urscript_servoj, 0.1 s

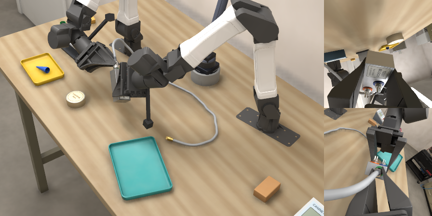R joints -3 -4 139 29 18 62, 291 -137 145, 13 94 -30, 73 11 68, 16. L joints 44 10 122 -3 53 -57, 334 -67 78, 2 -86 -50, 87 -23 44, 45. Camera 1099 814 1013, -56 -52 -65, -68 73 1
servoj([-0.0492, -0.0693, 2.4260, 0.5040, 0.3164, 1.0756]) # right
rq_move(199) # right
servoj([0.7675, 0.1775, 2.1343, -0.0538, 0.9185, -0.9908]) # left
rq_move(103) # left

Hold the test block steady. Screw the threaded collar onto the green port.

servoj([-0.0505, -0.0702, 2.4260, 0.5049, 0.3082, 1.0711]) # right
rq_move(148) # right
rq_move(137) # left
